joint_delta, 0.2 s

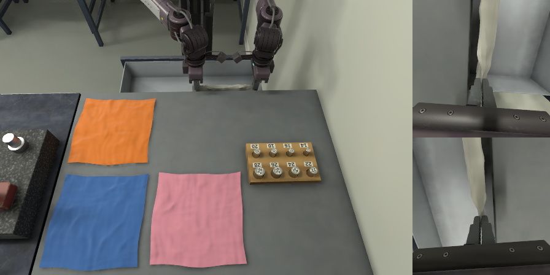R joints 0 0 -43 87 2 -87 -53, 351 35 902, 0 0 -100, 100 7 0, 2. L joints -21 -2 9 107 -17 -85 -78, 335 254 901, 0 0 -100, -100 -7 0, 2. Torso joints 945. Base. Camera 979 100 1626, -49 -2 -87, -5 100 1

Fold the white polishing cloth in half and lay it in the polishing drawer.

R500499499493500506501499 L498503498495501507502498 B500500500
